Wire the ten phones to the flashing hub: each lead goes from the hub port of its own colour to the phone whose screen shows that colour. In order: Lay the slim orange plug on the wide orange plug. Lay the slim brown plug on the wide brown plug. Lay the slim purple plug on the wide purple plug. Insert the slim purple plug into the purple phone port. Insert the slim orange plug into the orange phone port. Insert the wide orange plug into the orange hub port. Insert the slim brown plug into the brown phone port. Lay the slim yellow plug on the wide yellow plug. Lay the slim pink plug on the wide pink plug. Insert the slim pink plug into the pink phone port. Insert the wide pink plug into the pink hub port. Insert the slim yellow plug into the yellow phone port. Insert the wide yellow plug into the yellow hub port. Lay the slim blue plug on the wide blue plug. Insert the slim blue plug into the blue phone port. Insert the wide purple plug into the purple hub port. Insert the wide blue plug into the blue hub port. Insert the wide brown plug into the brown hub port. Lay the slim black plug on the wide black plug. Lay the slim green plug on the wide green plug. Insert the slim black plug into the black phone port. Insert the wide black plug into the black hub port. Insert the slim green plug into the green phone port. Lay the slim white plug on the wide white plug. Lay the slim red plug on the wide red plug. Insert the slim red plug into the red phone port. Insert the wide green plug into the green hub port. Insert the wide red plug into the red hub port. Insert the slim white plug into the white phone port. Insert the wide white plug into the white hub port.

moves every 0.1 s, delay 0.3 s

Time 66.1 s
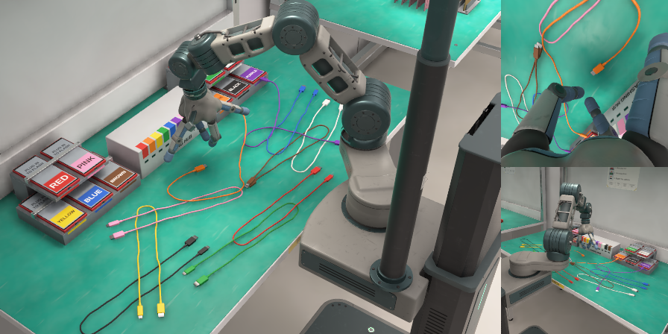C540 R467777610515598511442500581008t500487658i624500638m500513657r375500638e521683588

R492509494500501500500
R485519489e485515498
R484529487499502500500e482518499
R488534490e481517500
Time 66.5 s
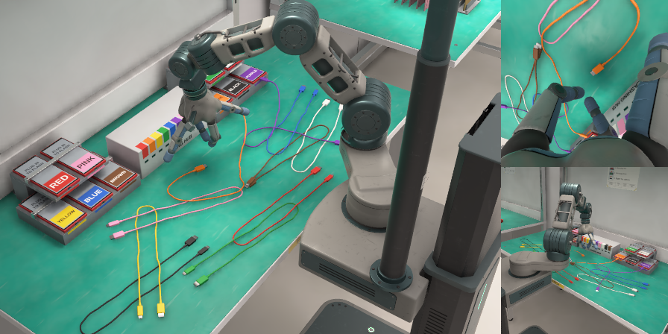C540 R467777610515598511442500581007t500487658i624500638m500513657r375500638e521683588

R493529495e486515501
R497520498
R501511500
R501506500
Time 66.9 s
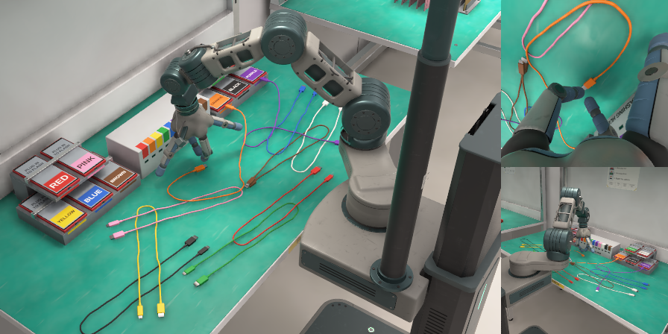C540 R462789605515598510444501583007t500487658i624500638m500513657r376500638e513689587

R500503500
R500501500
hold
Rt500505500m500496501
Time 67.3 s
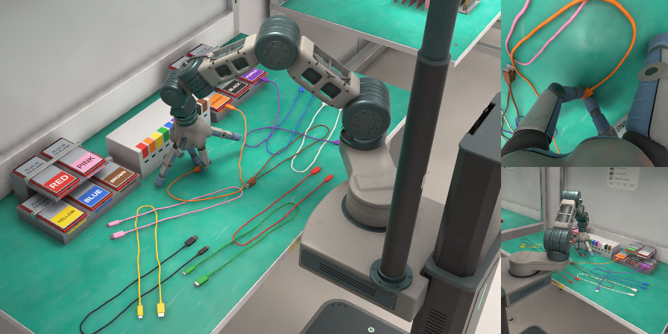C540 R461795605515598510444501583006t500487658i624500638m500512657r376500638e511692587

hold
Rt500500499m500495500
Rt500507496i499500501m500490495r501500501
Rt500519489i495500505m500472481r503500503
Rt500528481i493500506m500460466r506500506
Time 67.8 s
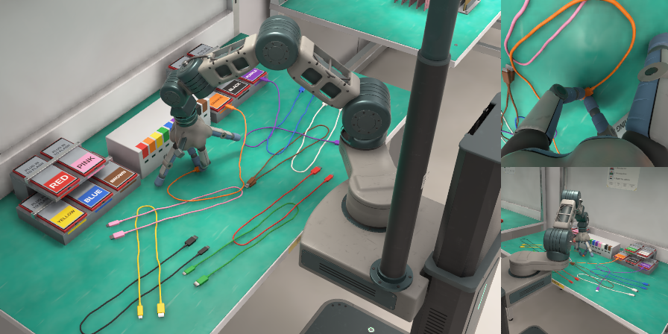C540 R461794605515598510444500583003t500489658i624500638m500511658r376500638e511692587

Rt500530477i493500506m500457460r507500506
Ri493500505r508500506
Ri493500505r507500506
Ri493500505r507500505
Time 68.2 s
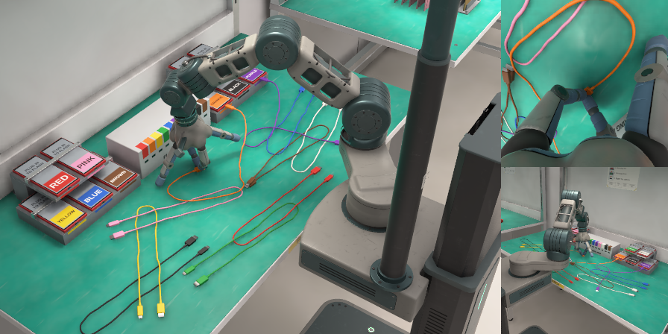C540 R461794605515598510444500583000t500492656i620500642m500508657r378500640e511692587

Ri493500505r507500505
R500500500
R499488500500498499500i493500505r505500503
R498473500501493499500
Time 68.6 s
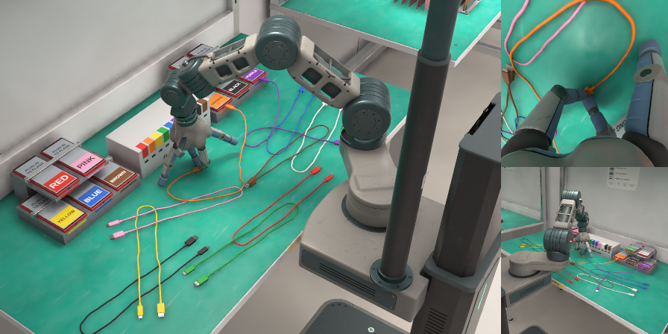C540 R461794605514598510444500583000t500492656i615500645m500508657r387500648e511692587

R491458499501480500500t500528479i493500505m500459463r504500502
R484450498500467500500t500523485i493500504m500465472r505500502
R479453498500459499500t500526482i497500502m500462467r505500502
R478462498501454499500t500528479i500500499m500458462r505500502
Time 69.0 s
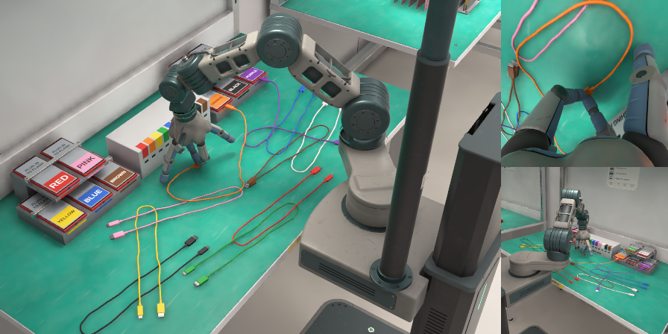C540 R460789605514598511440500580000t500492656i609500650m500508657r394500652e513690587

R478477498501452500500t500530477i499500500m500457459r505500502
R478490499501452500500
R478498499500453500500i495500502
R477499499500453500500i495500502e498503503
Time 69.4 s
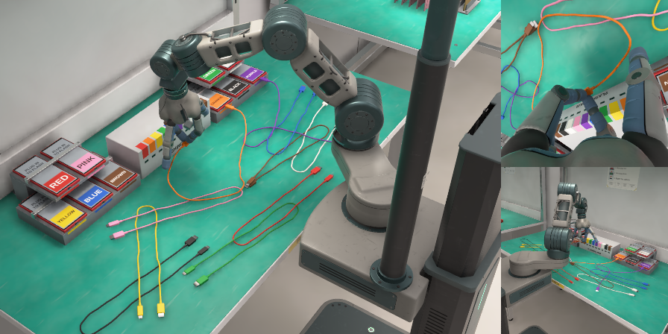C540 R452770604506598517406500535000t500493656i604500653m500508657r399500654e514682582

R477498499500452500500i495500502e498505505
R477498501501453500500e496506506
R476500504500461501500
R476503507500471501500
